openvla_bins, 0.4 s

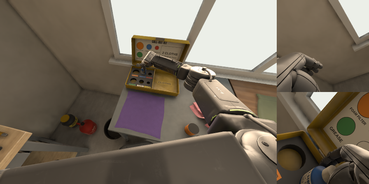R 44 -184 767, -2 56 83, -15 -82 55, 34, tips 14 12 105, 20 59 105, 6 59 105, -9 36 47, -18 35 43. L -407 -204 171, 0 56 83, 15 82 -55, 81, tips 13 10 103, 18 -89 104, 3 -90 105, -11 -90 102, -24 -88 86. Base. Head -9 56. Camera 594, 0 -55 -83

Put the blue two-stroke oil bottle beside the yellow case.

128 127 127 128 128 128 69 126 109 132 129 137 131 128 136 131 128 128 128 128 128 128 128 128 128 128 128 128 255 128 128 128 128 128 128 128 128 128 128 128 128 128 128 128 128 128 128 128 128
